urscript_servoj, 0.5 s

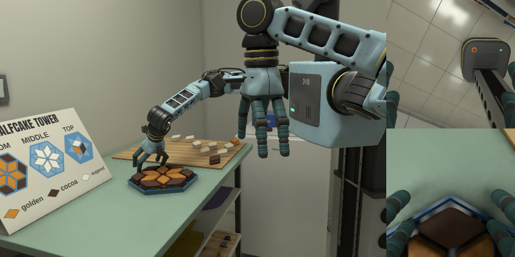R joints 92 32 -110 79 -113 81 22, 595 -267 40, 24 -42 -87, -87 -50 0, 81, tips 19 -49 131, 19 49 131, -19 49 131, -19 -49 131. L joints 119 81 -90 119 -71 113 -48, 360 338 270, 0 0 -100, 0 -100 0, 112, tips 19 66 131, 19 -66 131, -19 -66 131, -19 66 131. Torso joints 727. Base. Camera 545 885 419, -11 -97 -21, -99 12 -4
servoj([1.5978, 0.5672, -1.9186, 1.3771, -1.9742, 1.4148, 0.3900]) # right
rq_move(69) # right
set_thumb([0.019, -0.049, 0.131]) # right
set_index([0.019, 0.049, 0.131]) # right
set_middle([-0.019, 0.049, 0.131]) # right
set_ring([-0.019, -0.049, 0.131]) # right
servoj([2.0810, 1.4090, -1.5685, 2.0738, -1.2380, 1.9670, -0.8378]) # left
rq_move(0) # left
set_thumb([0.019, 0.066, 0.131]) # left
set_index([0.019, -0.066, 0.131]) # left
set_middle([-0.019, -0.066, 0.131]) # left
set_ring([-0.019, 0.066, 0.131]) # left
set_torso([0.727])
set_base([0.000, 0.000, 0.0000])

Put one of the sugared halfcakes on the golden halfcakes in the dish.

servoj([1.6306, 0.5894, -1.9071, 1.4036, -1.9592, 1.4430, 0.3741]) # right
rq_move(68) # right
set_base([0.000, 0.000, -0.0001])
